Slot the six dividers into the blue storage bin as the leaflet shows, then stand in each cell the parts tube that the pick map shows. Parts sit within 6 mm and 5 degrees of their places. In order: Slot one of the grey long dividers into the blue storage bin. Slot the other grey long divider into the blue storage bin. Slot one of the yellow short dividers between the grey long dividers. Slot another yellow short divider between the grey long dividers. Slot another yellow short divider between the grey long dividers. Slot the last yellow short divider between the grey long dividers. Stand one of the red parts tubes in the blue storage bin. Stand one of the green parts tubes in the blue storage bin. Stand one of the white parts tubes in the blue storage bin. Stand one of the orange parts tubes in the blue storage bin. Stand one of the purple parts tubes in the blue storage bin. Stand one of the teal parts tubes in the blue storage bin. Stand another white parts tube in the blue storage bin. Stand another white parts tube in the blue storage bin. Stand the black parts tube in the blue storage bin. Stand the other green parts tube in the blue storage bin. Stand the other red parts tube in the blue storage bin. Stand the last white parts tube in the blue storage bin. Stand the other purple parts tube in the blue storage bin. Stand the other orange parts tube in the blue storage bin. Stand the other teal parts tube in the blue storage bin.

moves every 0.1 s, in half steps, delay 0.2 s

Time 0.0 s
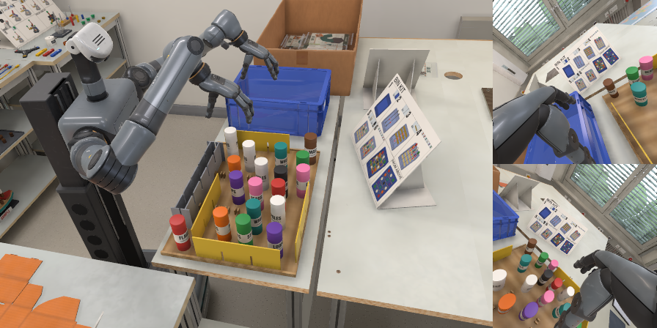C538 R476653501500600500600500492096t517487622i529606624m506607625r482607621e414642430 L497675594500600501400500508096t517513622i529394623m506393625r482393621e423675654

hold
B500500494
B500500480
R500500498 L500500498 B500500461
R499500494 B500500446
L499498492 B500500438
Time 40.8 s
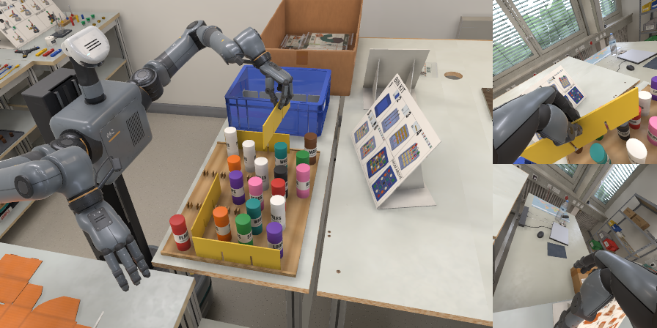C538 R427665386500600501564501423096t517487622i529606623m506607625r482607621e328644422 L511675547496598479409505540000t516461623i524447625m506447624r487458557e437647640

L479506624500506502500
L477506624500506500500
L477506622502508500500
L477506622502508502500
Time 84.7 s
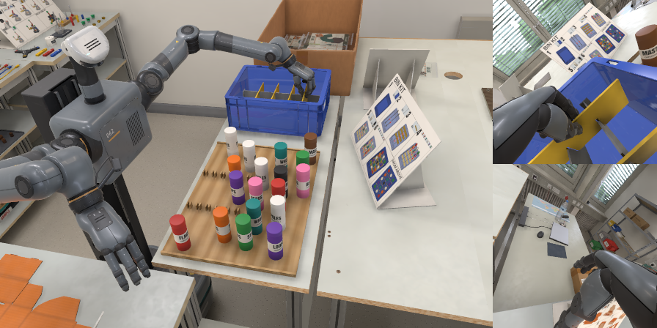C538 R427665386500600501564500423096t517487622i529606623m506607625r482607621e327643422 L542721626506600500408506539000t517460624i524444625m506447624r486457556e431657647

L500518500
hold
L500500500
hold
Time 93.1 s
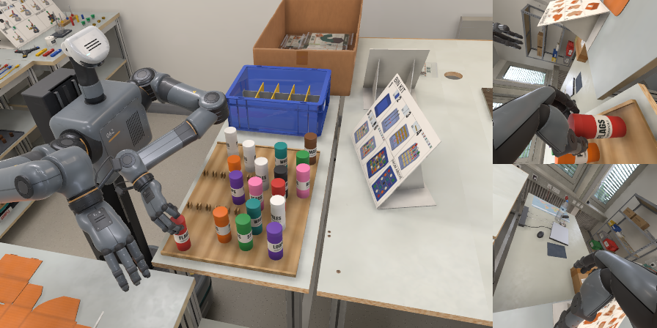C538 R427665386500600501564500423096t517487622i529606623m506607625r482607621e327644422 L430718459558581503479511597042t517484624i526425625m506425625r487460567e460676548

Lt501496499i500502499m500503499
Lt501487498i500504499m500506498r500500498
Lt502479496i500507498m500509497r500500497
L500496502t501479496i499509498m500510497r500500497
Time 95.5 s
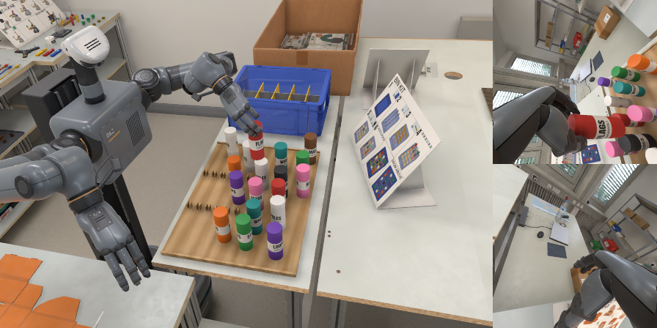C538 R427665386500600501564500423096t517487622i529606623m506607625r482607621e327643422 L497669509558581505477510597037t516482624i526428625m506428625r487458557e464667612

L572488600500498500500
L570490603
L565490605
L561490606500498500500
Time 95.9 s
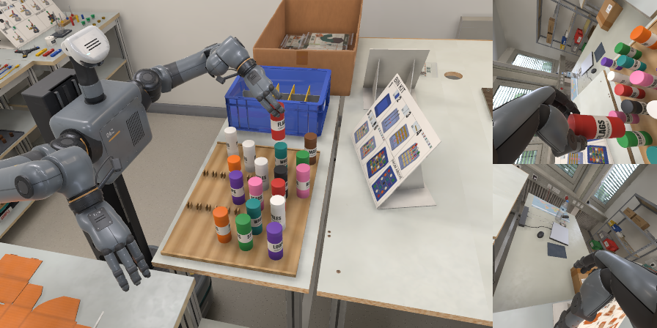C538 R427665386500600501564500423096t517487622i529606623m506607625r482607621e327643422 L513668531558581506476509597037t516482624i526428625m506428625r487458557e454666628

L559488607
L556488609500498498500
L552490610e453472535
L547492614e454472531
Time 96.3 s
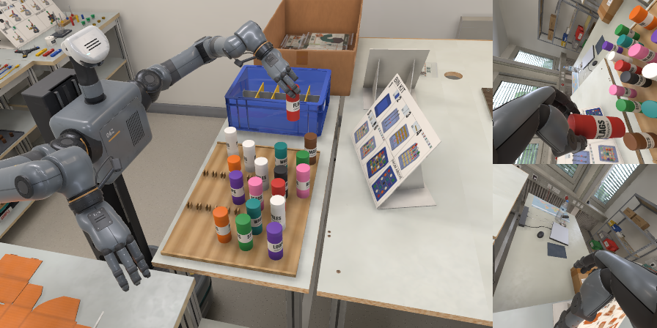C538 R427665386500600501564500423096t517487622i529606623m506607625r482607621e327643422 L525666551558581507476509597037t516482624i526428625m506428625r487458557e447664636

L543490615500498500500
L543492615
L541496617
L539498616
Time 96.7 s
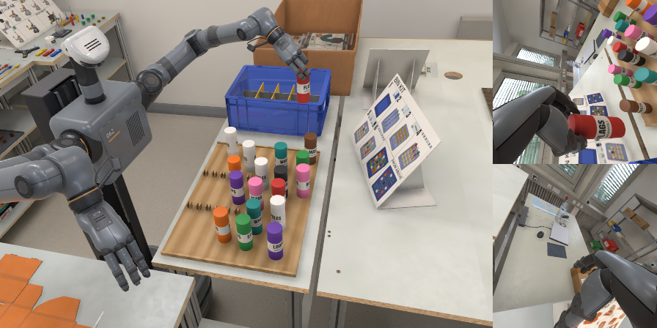C538 R427665386500600501564500423096t517487622i529606623m506607625r482607621e327644422 L536664575558581507475509596037t516482624i526428625m506428625r487458557e437658643

L537500616
L535504618502498500500
L533508617
L533512617
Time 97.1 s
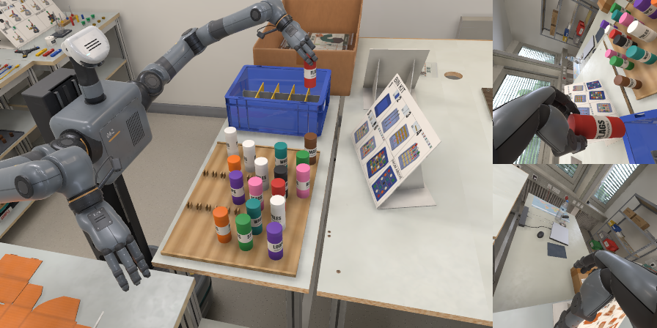C538 R427665386500600501564500423096t517487622i529606623m506607625r482607621e327644422 L545664601558581508475509596037t516482624i526428625m506428625r487458557e435658645

L531516615500498498500e522514488
L531524615e530510481
L529536613e537508472
L525554602
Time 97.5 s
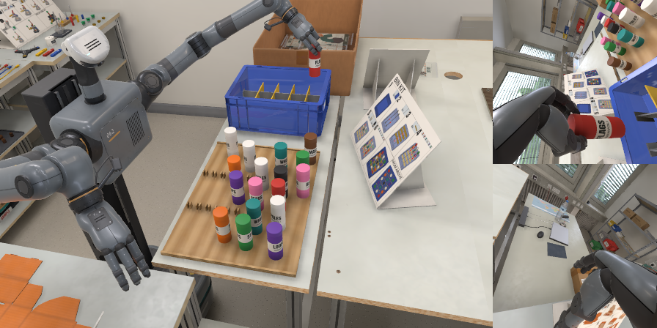C538 R427665386500600501564500423096t517487622i529606623m506607625r482607621e327643422 L553668630558581508474509596037t516482624i526428625m506428625r487458557e440661642

L518578574
L513594543
L506584521
L501562506502498500500
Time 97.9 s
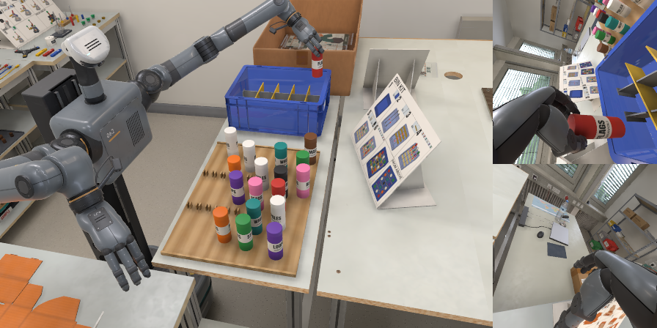C538 R427665386500600501564500423096t517487622i529606623m506607625r482607621e327644422 L557683646558581508474509596037t516482624i526428625m506428625r487458557e446666637

L500534502
L500514500
L500504498
hold
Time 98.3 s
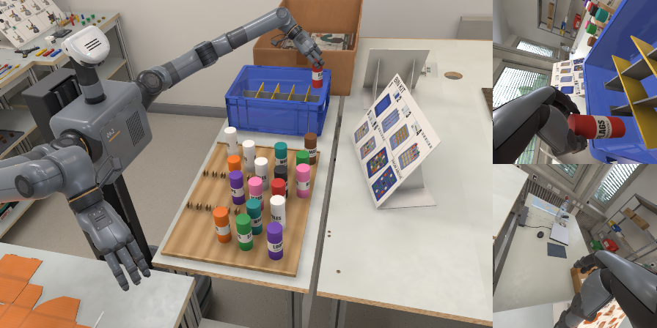C538 R427665386500600501564500423096t517487622i529606623m506607625r482607621e327644422 L558693648558581509473508596037t516482624i526428625m506428625r487458557e445669639

hold
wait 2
L498498500
hold
L498498500
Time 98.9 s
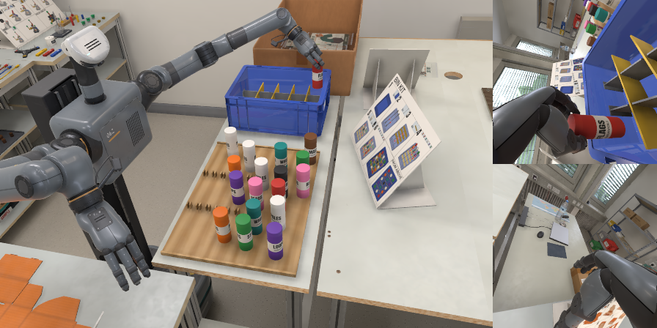C538 R427665386500600501564500423096t517487622i529606623m506607625r482607621e327644422 L558693647558581509473508596037t516482624i526428625m506428625r487458557e445669639

hold
hold
hold
L498520500500500502500t503479496m500510497r500499500
L498544500
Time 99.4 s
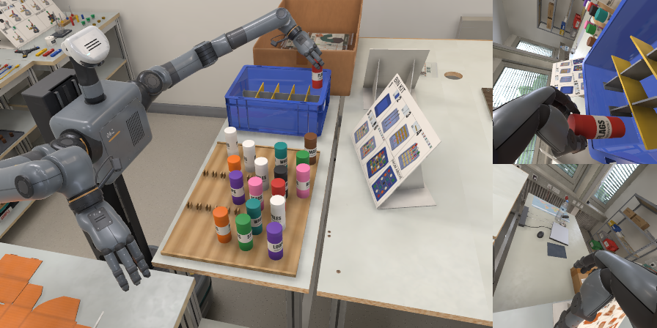C538 R427665386500600501564500423096t517487622i529606623m506607625r482607621e327644422 L557693647558581509473508596037t516482624i526428625m506428625r487458557e444669639

L500564500500500502500
L500574500
L500578500
L500574500
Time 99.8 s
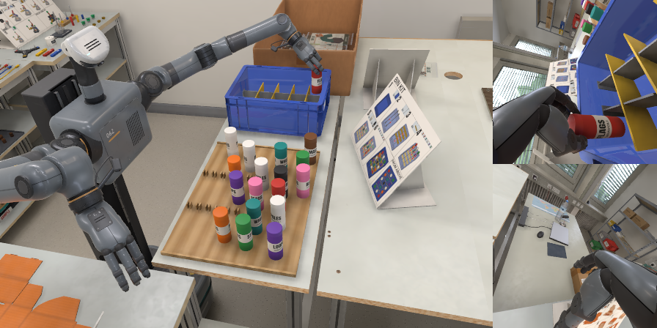C538 R427665386500600501564500423096t517487622i529606623m506607625r482607621e327644422 L557703647557582509473508596037t517482624i526428625m506428625r486457557e443674640

L498562500e498518502
L498546500
L498522502
L498506500
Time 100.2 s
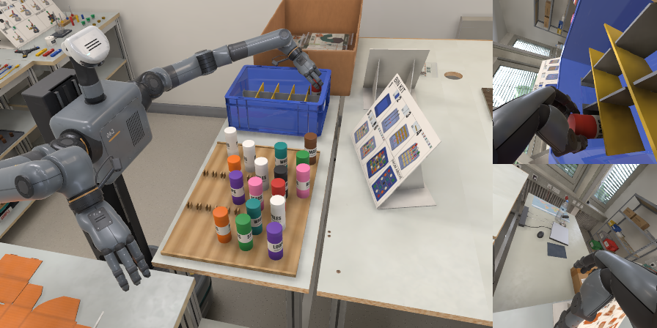C538 R427665386500600501564500423096t517487622i529606623m506607625r482607621e327644422 L557717647557582509473508596037t517482624i526428625m506428625r486457557e443678640

hold
hold
hold
hold
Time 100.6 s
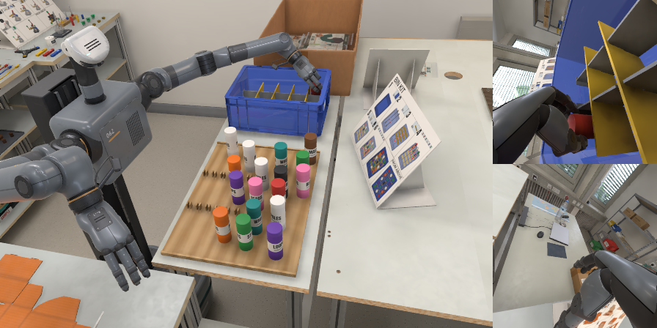C538 R427665386500600501564500423096t517487622i529606623m506607625r482607621e327644422 L557720647557582509473508596038t517482624i526428625m506428625r486457557e442679640

L500502500t501489498i500505499m500505499
Lt501500500i500501500m500501500
Lt500501500i500499500m500499500
Lt500501500i500498500m500498500
Lt500501500i500498500m500498500
Lt500502500i500497500m500498500
Lt500505500i501494500m500493500r500501504
Lt500503500m500494500r500501505
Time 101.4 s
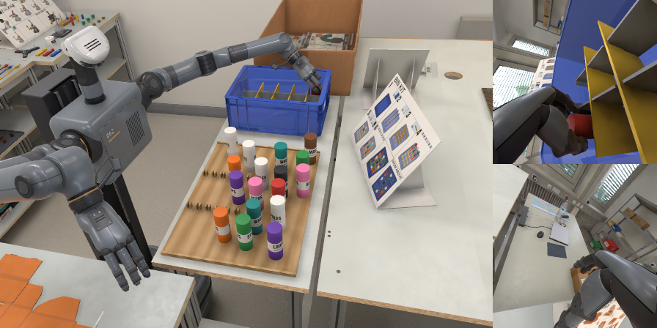C538 R427665386500600501564500423096t517487622i529606623m506607625r482607621e327644422 L557720647557582509473508596043t517485624i526425625m506425625r486457557e442679640

L500498500t500501500r500501505
Lt500499500r500501505
L500486500r500501505
L500464500
